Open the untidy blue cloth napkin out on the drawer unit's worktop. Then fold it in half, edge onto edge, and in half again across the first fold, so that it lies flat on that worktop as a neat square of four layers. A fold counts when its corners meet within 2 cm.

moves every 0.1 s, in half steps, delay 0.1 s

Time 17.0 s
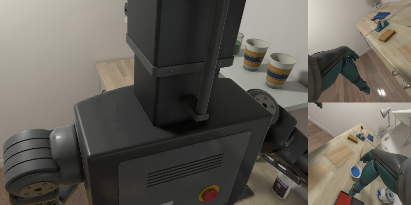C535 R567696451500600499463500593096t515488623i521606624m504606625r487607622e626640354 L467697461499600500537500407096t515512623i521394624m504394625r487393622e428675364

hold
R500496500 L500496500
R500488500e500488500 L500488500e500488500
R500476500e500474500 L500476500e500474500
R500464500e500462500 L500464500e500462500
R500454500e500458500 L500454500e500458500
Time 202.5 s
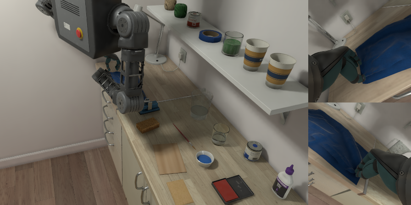C535 R459733588503600501590497543000t514540625i522549625m503548626r488547622e481673498 L440729676502600501405502468038t515479624i521426625m504426625r487426622e348622663

L504518500503504495500
L502520496
L501518498
L499518502
L500514500
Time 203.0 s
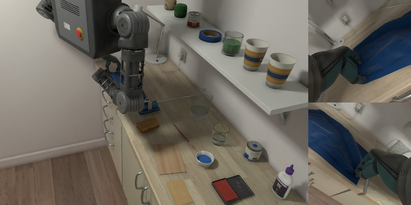C535 R459733588503600501590497543000t514540625i522549625m503548626r488547622e481673498 L440734676505600501405505470042t515482624i521425625m504424625r487424622e349626661

L500508500
hold
hold
L496506498t500499500r500505500
Lt501494500i500502500m500501500
L495506497t501490499i500505500m500502500
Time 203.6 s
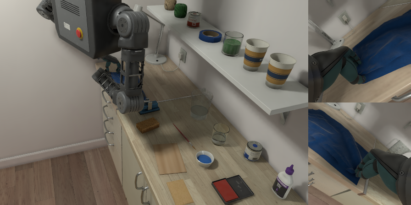C535 R459733588503600501590497543000t514540625i522549625m503548626r488547622e481673498 L440735676504600501405505470042t515482624i521425625m504424625r487426622e349627661

L495506497r500502500
L495506497t501492499i500505500m500503500r500502500
L495504497t500494500i500504500m500503500r500503500
L494504499m500504500r500504500
L494504499t500496500i500503499m500504500r500504500
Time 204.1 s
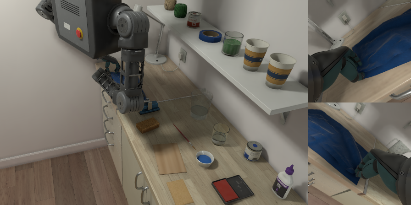C535 R459733588503600501590497543000t514540625i522549625m503548626r488547622e481673498 L439735675504600501405505470025t515470623i521432625m504428625r487431622e348627661

L494504499t500496499i500504499m500504499r500504500
L495504497m500504500r500503500
Lt500498500
L498502499i500502500r500502500
Lt500498500m500501500
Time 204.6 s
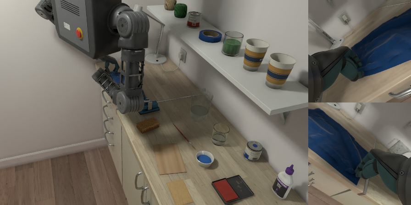C535 R459733588503600501590497543000t514540625i522549625m503548626r488547622e481673498 L438735675505600501405505470016t516466622i521436624m504434624r487436622e348626660

Lt500498500i500502500m500502500r500502500
Lt500498500i500502500r500502500
Lt500498500i500502500m500502500r500502500
Lt500498500i500502500m500502500r500502500
Lr500502500
Lt500501500
Lt499503501i500499500r500502500
L498496499t499504502i500499501m500500501
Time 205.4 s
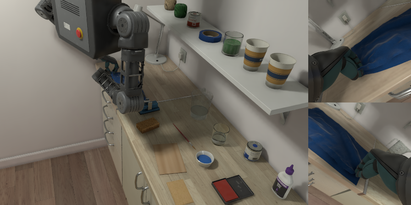C535 R459733588503600501590497543000t514540625i522549625m503548626r488547622e481673498 L438735675505600501405505470009t516462622i521440624m504437624r487440622e347626660

L498490499t499505502i500498501
L500482500
L503478504t500501500i500501500m500501500r500501500
L506474510t500501500i500499500r500499500
L509472518t500502500m500499500r500497500
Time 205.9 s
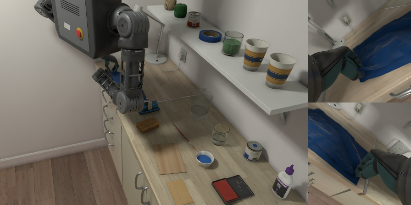C535 R459733588503600501590497543000t514540625i522549625m503548626r488547622e481673498 L438731676505600501405505470014t515467624i521439625m504437625r487442622e347624661

L511472519t500506500i500495500m500495500r500491500
L507478517t500506500i500495500r500491500
L504486509
hold
hold
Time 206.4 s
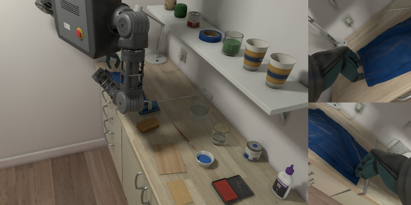C535 R459733588503600501590497543000t514540625i522549625m503548626r488547622e481673498 L440726679505600501405505470025t515473624i521433625m504433625r487432622e348619664

hold
L499504493499502502500t500502500i500499500m500499500r500499500
L498508486t500503500i500497500m500498500r500498500
L499510479498504504500
L497512474497506505500t500503500i500497500m500497500r500498500
L496512476499506506500
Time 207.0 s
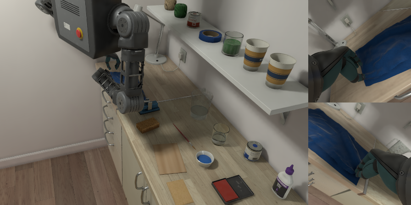C535 R459733588503600501590497543000t514540625i522549625m503548626r488547622e481673498 L439727676503600501404503472030t515476624i521430625m504431625r487430622e348620664

L496514476499506506500t500502500i500498500m500498500r500498500
L496516476499506506500
L499516479497504505500m500499500
L499516488
L500516496
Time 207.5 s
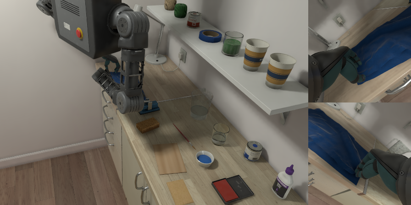C535 R459733588503600501590497543000t514540625i522549625m503548626r488547622e481673498 L438731670498600499403498477035t515478624i521428625m504428625r487428622e349622664

L500518500
L500516500
hold
L500502500
Lt500501501
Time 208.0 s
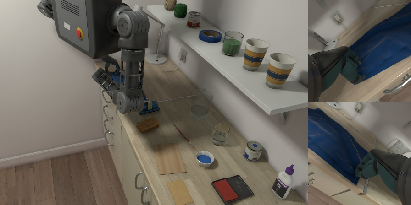C535 R459733588503600501590497543000t514540625i522549625m503548626r488547622e481673498 L439735670497600499403497477035t515478624i521428625m504428625r487428622e350625663

hold
Lr500503500
L498502499t501495499i500502500m500501500r500505500
L496502498t501490498i500504500m500503500
L494502499t501489498i500505500r500503500
L492502498m500503500r500502500
L492502498t500495499i500504499m500503499r500503500
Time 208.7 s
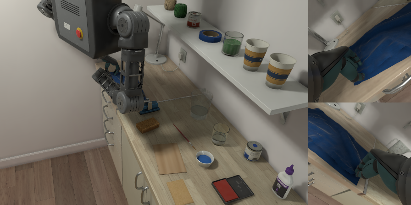C535 R459733588503600501590497543000t514540625i522549625m503548626r488547622e481673498 L438735670497600499403497477025t516471623i521431625m504430625r487433622e350624663

L493502496t500496499i500504499r500503500
L495502497m500502500r500503500
L496500498t500498500
L496500500i500502500m500502500
L494500499t500498500i500502500m500502500r500501500
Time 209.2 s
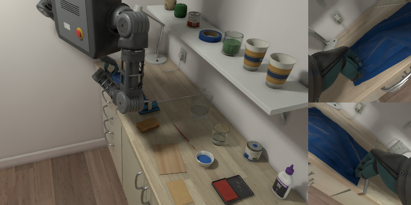C535 R459733588503600501590497543000t514540625i522549625m503548626r488547622e481673498 L436735669497600499403497477015t516465622i521436624m504434624r487437622e349624663

Li500502500r500502500
Lt500498500i500502500m500502500
Lt500498500i500502500m500502500r500502500
Lt500498500i500502500r500502500
Lt500498500i500502500m500502500
L500496500t500498500i500502500m500502500r500502500
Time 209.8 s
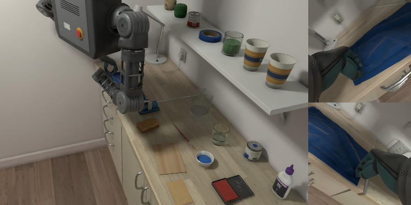C535 R459733588503600501590497543000t514540625i522549625m503548626r488547622e481673498 L436735669497600499403497477009t516462622i521439624m504437624r487440622e349623663

R500498500 L500488500i500502500m500502500r500502500
L499480497r500501500
R500498500 L496474494503500499500t499503501i500499501m500500501r500498500
R500498500 L496476485506496496500t499509502i500495501m500496501r500494500
R500496500 L496480478513492491500t499511502i500494501r500493500e475498478
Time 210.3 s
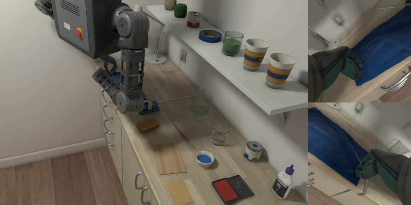C535 R459732588503600501590497543000t514540625i522549625m503548626r488547622e481673498 L435730668498600500403498477007t516462623i521441625m504439625r487440622e347621663

R500496500 L496484471520488488500t499510501i500493500m500495500r500493500
R502490501 L496484467523486485500i500496500r500496500
R503482504 L496484462527484482500t500505500i500496500m500496500r500496500
R504476504 L496484460528484480500
R506476505 L495486457528484480500t500504500i500496500m500496500r500497500
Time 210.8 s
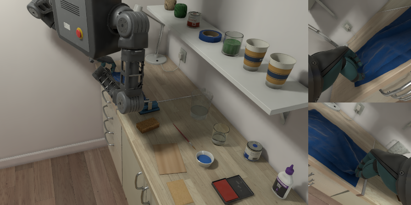C535 R459729588503600501590497543000t514540625i522549625m503548626r488547622e481673498 L435726661510598519407516467026t515474624i521432625m504433625r487432622e339623653

R506476505 L497490456529484483500
R505476507 L499494453529484483500t500504500i500496500m500496500r500497500
R505476507 L502496447526486479500e489544423
R505474507 L502498443522492478500t500504500i500496500m500496500r500496500e495538430
R505474507 L505504436522498475500e502538438
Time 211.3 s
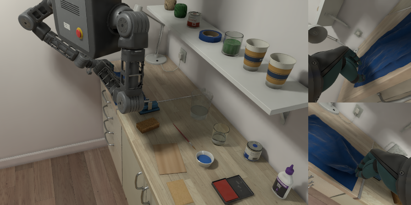C535 R461723590503600501590497543000t514540625i522549625m503548626r488547622e481672498 L435723649522588543417540461036t515479624i521427625m504427625r487428622e333634634

R504476504 L508510426519504471500t500504500i500496500m500496500r500495500
R504476504e505502507 L511514420517506471500r500497500
R505476507e507502508 L511516425516508472500t501503500i500497500m500497500r500497500
R505478507 L510512440513506478500
R504482506 L508508462507504486500i500499500
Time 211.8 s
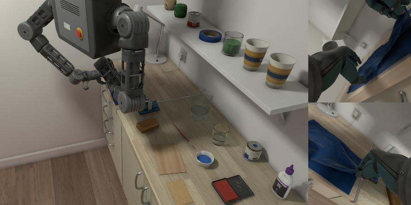C535 R462717591503600501590497543000t514540625i522549625m503548626r488547622e482673499 L437726631543572555429564472046t515483624i521423625m504423625r487422622e335644620

R501488503 L502504483503502495500
L500502496
L500500500500500500500
hold
hold
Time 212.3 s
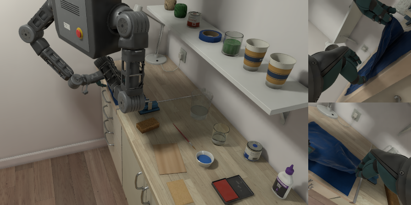C535 R463715592503600501590497542000t514540625i522549625m503548626r488547622e482673500 L438726627547569556432568474047t515484624i521422625m504422625r487422622e337647617

L499500502
R500498500 L503500499
R501490503 L510502489
R502480505 L523504476
R502474505 L535506462
R501478503 L545506455
R500488500 L548506462
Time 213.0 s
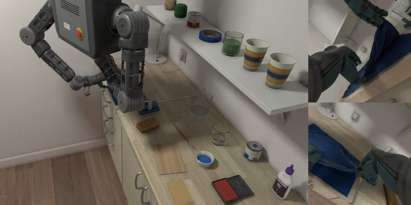C535 R463711593503600501590497542000t514540625i522549625m503548626r488547622e482673500 L442727623547569556432568474047t515484624i521422625m504422625r487422622e339650614

R499494502 L549504478
L546504494
L540502505
L539502511
L538502513
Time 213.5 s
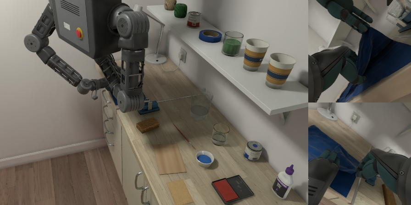C535 R463709593503600501590497542000t514540625i522549625m503548626r488547622e481673501 L454728618547569556432568474047t515484624i521422625m504422625r487422622e346657608

R501498498 L535502511
L526500511
R498502499 L509498518
R498506499 L495496524
R498506499 L487496531
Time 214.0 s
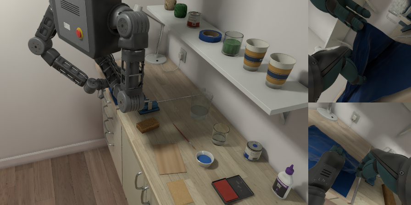C535 R463709593503600501590497542000t514540625i522549625m503548626r488547622e481673501 L462728621547569556432568473047t515484624i521422625m504422625r487422622e350660608

R499508497 L486496533e486488515
R501508498 L485494535e486488515
R499508497 L483496534e487488518
R498506499 L483498534
R498506499 L483498534
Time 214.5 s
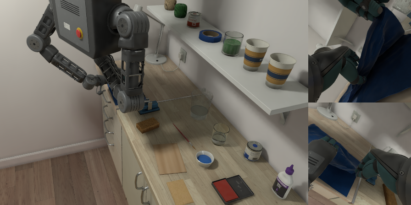C535 R463711592503600501590497542000t514540625i522549625m503548626r488547622e482673500 L458727630547569556432568474047t515484624i521422625m504422625r487422622e347657613

R499508497 L483498534
R499508497 L483500534
R499506497 L485500530
R500504500 L488500523
L494498513
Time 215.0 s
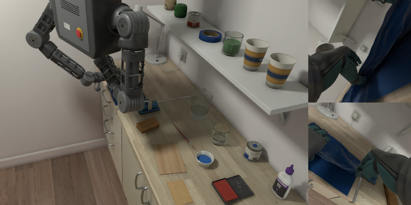C535 R462713592503600501590497543000t514540625i522549625m503548626r488547622e481673500 L454727638547569556432568474047t515484624i521422625m504422625r487422622e344654618

hold
R500500500 L500500500
hold
L499502502
L495502511
L489502521
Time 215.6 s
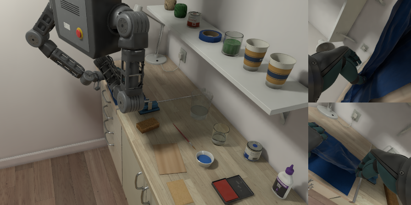C535 R462713592503600501590497542000t514540625i522549625m503548626r488547622e481673500 L453727640547569556432568474047t515484624i521422625m504422625r487422622e344653619

L485500530
L481502533
L480502535
L482502536
L482502536
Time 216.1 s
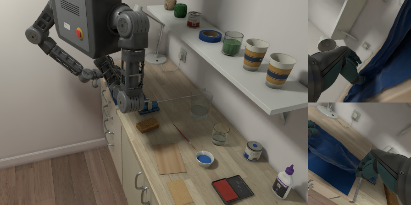C535 R462713592503600501590497543000t514540625i522549625m503548626r488547622e481673500 L448727648547569556432568474047t515484624i521422625m504422625r487422622e342651624

L483502534
L483502534
L486502533
L486502533
L487502531
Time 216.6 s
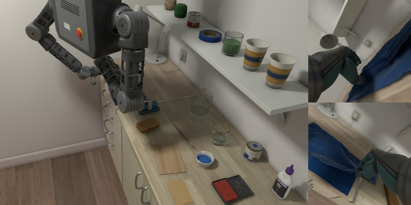C535 R462713592503600501590497543000t514540625i522549625m503548626r488547622e481673499 L444728657547569556432568474047t515484624i521422625m504422625r487422622e341647629

L487502534
L490502533
L491502531
L492502530
L495500529
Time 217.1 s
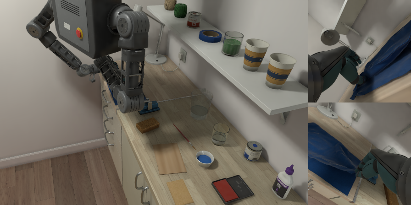C535 R462713592503600501590497543000t514540625i522549625m503548626r488547622e481673500 L442728666547569556432568474047t515484624i521422625m504422625r487422622e341645633

L498500526
L498500526
L496502525
L497502523
L498500517
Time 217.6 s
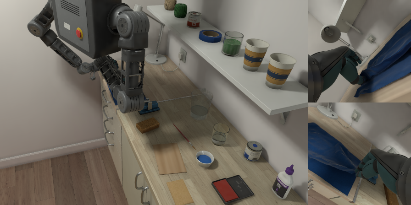C535 R462713592503600501590497543000t514540625i522549625m503548626r488547622e481673500 L441728673547569556432568474047t515484624i521422625m504422625r487422622e342644636

L500500509
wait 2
L500500500
hold
Lt500499500r500505500
L499502502t500494500i500503500m500501500
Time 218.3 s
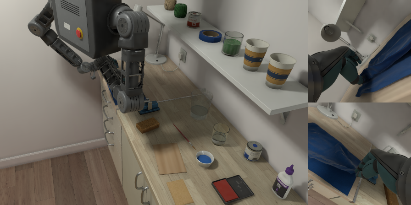C535 R462713592503600501590497543000t514540625i522549625m503548626r488547622e481673500 L441728674547569556432568474047t515484624i521422625m504422625r487422622e342644637

L498502504t500495500i500505500m500505500
L496504503
L496504500t500497500i500505500m500505500r500504500
L495504497i500504500m500505500
L496504498t500497500i500504500m500505500r500505500
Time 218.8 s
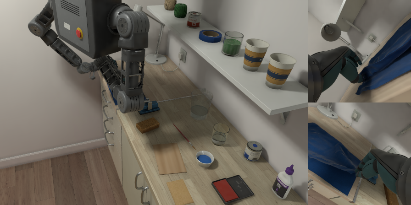C535 R462713592503600501590497543000t514540625i522549625m503548626r488547622e481673500 L440729675547569556432568474035t515478624i521428625m504427625r487429622e342644637

L496504498t500497500i500504500m500505500
L496504498t499497500i500504500m500505500r500505500
L494504499t499497500i500504500m500505500
L494506499t500497500i500504500m500505500r500505500
L496504500t500496500i500504500m500504500
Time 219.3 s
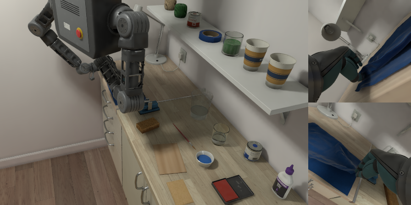C535 R462713592503600501590497543000t514540625i522549625m503548626r488547622e481673500 L439730674547569556432568474024t515474624i521434625m504435625r487435622e342644637

L496504500t500491500i500504500m500505500r500505500
L496504500t500502500i500505500m500504500r500504500
L494506499i500505500m500505500r500506500
L495506497i500505500m500504500
L495506497t500498500i500500499m500500499r500505500
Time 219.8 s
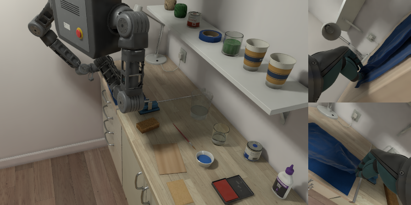C535 R462713592503600501590497543000t514540625i522549625m503548626r488547622e481673500 L437732674547569556432568474016t515473624i521441625m504442625r487442622e342644637

Lt501492499i500501499m500500499
Lt501489498i500503498m500501499
Lt501489497i500505498
Lt500493498i500504499
Lt499502502i500499502m500503501r500506500
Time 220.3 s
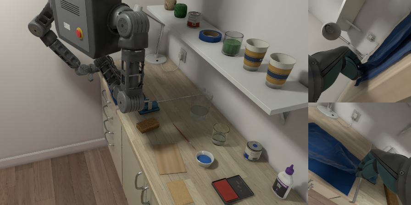C535 R462713592503600501590497543000t514540625i522549625m503548626r488547622e481673500 L437732674547569556432568474001t516461622i521446623m504444624r487446622e343645637

hold
Lt499502503i500500502m500503501r500506500
Lt500498501i500504500m500505500
Lt500495500i500505500m500505500
Lt500494500i500506500m500505500
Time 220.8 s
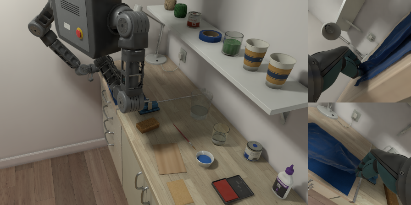C535 R462713592503600501590497543000t514540625i522549625m503548626r488547622e481673500 L437732674547569556432568474000t515462625i521447626m504449625r487453622e343645637

Lt500494500i500505499m500504500
Lt500493499i500506498
Lt500493499i500504499m500502499
Lt501489496i499506498m500503498
Lt501484495i498509497m500505498
Lt502481493i498511496m501505497
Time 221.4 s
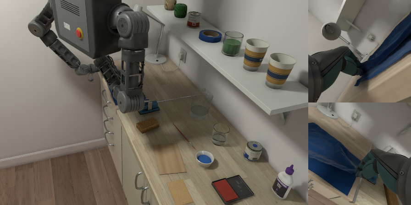C535 R462713592503600501590497543000t514540625i522549625m503548626r488547622e481673500 L437732674547569556432568474000t515461626i522450626m504452626r487453622e343645637

hold
hold
hold
L498492499
L495484497
L492478498
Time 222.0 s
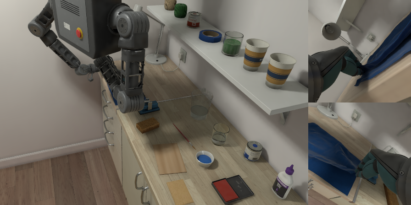C535 R462713592503600501590497543000t514540625i522549625m503548626r488547622e481673500 L437732674547569556432568474000t514461626i521450625m504452626r487453622e342644637

L489478499
L491476500
L492476498
L492478498
L492482498t502482494
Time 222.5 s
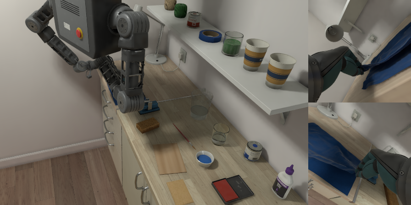C535 R462713592503600501590497543000t514540625i522549625m503548626r488547622e481673500 L435726673547569556431568474000t514461626i521450625m504452626r487453622e339639639

L494490499
hold
hold
R496506496 L497500501
R491514491 L493502501t502483494i499510496
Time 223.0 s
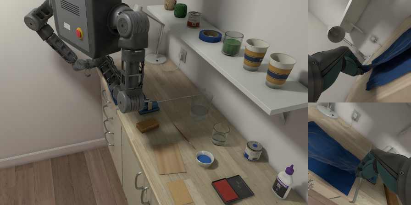C535 R462713592503600501590497542000t514540625i522549625m503548626r488547622e481673500 L433723673547569556432568474000t514461626i521450625m504452626r487453622e338637640

R488522487 L489504499m500505498
R488524487 L489508499t502484495i499509497
R488524487 L491510500
R486524488e501498498 L491510500t502484495
R487526489 L493512501
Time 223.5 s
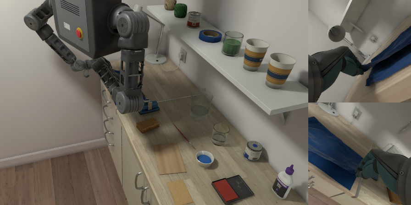C535 R459719589503600501590497542000t514540625i522549625m503548626r488547622e480672498 L431725673547569556432568474000t514460626i521450626m504452626r487453622e338636640

R490526493 L496514500t502485495
R495526493 L498514499
R494524495 L496514498
R493524496 L496514500
R493524496 L496514500
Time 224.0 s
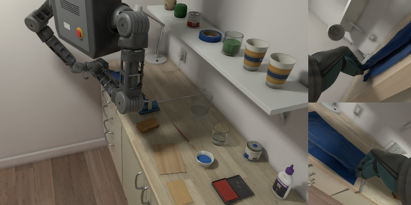C535 R457726587503600501590497543000t514540625i522549625m503548626r488547622e480672497 L430729673547569556432568474000t514460626i521450626m504452626r487453622e338638639

R495522497 L498512499
R496518498 L500510500
R498512499
hold
hold
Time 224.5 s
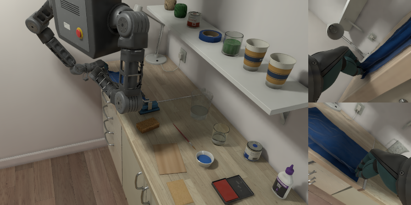C535 R456730586503600501590497543000t514540625i522549625m503548626r488547622e479672497 L429731673547569556432568474000t514460626i521450626m504452626r487453622e340640638

hold
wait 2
R500506500 L498504499
R498512499 L497506496
R498514499 L497508496
R498512499 L496508498
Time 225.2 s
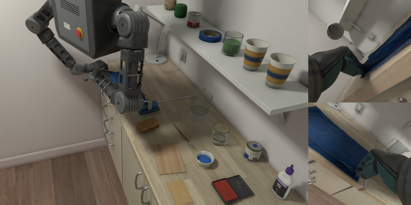C535 R455732586503600501590497543000t514540625i522549625m503548626r488547622e479672497 L429732673547569556432568474000t514460626i521450626m504452626r487453622e340641638

R498508499 L498506499
hold
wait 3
Rt502511496i499495498m501497498r500501500 L502498501t502487496i500508497m500503498r500499500
R498500499t501506498i499500500m501501499r500504500 L504496502t501492497i500503498m500499498r500496500
R496500498t501496499i499510501m501510500r500511500 L504494502t501503499i500493500m500489500r500490500
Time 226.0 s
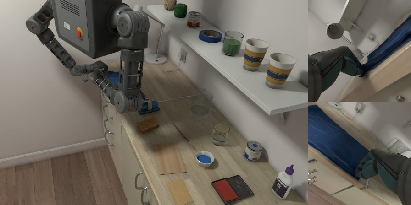C535 R455733586503600501590497543000t514540625i522549625m503548626r488547622e479672497 L429733673547569556432568474000t514460626i521449626m504452626r487453622e340641637

R494500499t501497499i499507500m500507499r500508500 L504496502t501501499i499496500m501493500r500492500
R494500499t501489499i499517500m500514499r500508499 L501496503t501511500i500487500m501486500r500486500
R495500497t500494501i500506500m500506500r500505500 L500496504t500506500i500494500m500495500r500495500
R495498497t500491501i500509500m500509501r500510500 L493496510t500511500i500490500m500491500r500491500
R493496496t500494501m500506501r500509500 L487496513t500504500i500497500m500497500r500496500e495492502
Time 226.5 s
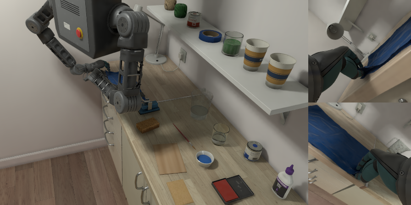C535 R454733586503600501590497543015t515533624i521563626m504561625r488558621e478672497 L429731673547569556432568474013t515467625i521439626m504439625r487439622e340640638

R495492497t500494500i500505500m500506500r500508500 L479496516t500506500i500494500m500494500r500493500
R496488498 L474496516t500504500
R499482497t500497500i500502500m500502500r500503500 L470494516t500504500m500496500r500496500
R501474498i500502500m500502500e507502499 L466492514t500503500i500497500m500497500r500497500
R504468500 L467484512496496504500
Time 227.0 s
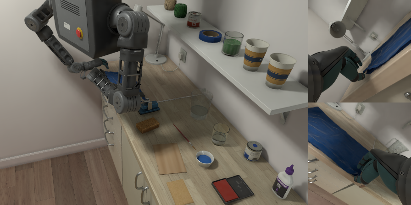C535 R453730585503600501590497543027t515526625i521568626m504568625r487569621e478672497 L424730677547569556432568474027t515474625i521432626m504432626r487431622e338637640

R510462503 L474472512489492508500t500503500i500498500m500498500r500498500
R516456504 L482456513485488512500t500502500
R520454505 L490446511481486515500t500502500i500499500m500498500r500499500
R520458505 L497450505481488515500
R515468505 L499462502485490512500
